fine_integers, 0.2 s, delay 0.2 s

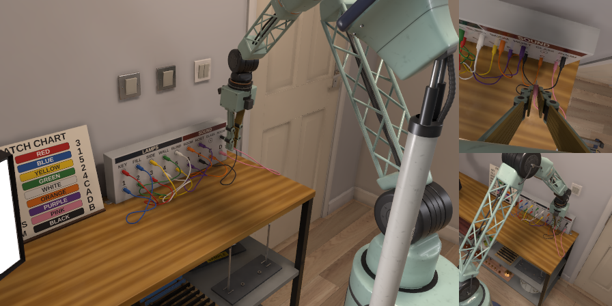R 798 -141 144, 11 1 -99, 11 -99 0, 12. Camera -284 1011 849, 62 -66 -43, -71 -70 4
79778,-14053,14393,-31284,-1734,-1672,1204

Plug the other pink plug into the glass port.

86574,-13567,13845,-31332,107,-1904,0
